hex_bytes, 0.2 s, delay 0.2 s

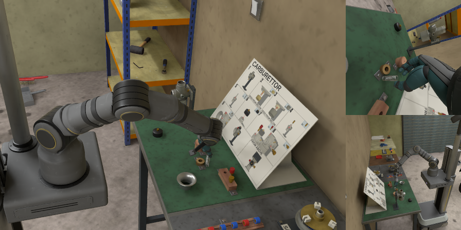R 176 834 1000, 33 94 10, -29 0 96, 26, tips 13 20 104, 20 58 105, 5 59 105. Base. Camera 903, 4 56 82, 100 -6 0

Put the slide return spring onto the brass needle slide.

802803830800800800D1B80181B8008007DD8018007E3801800800800
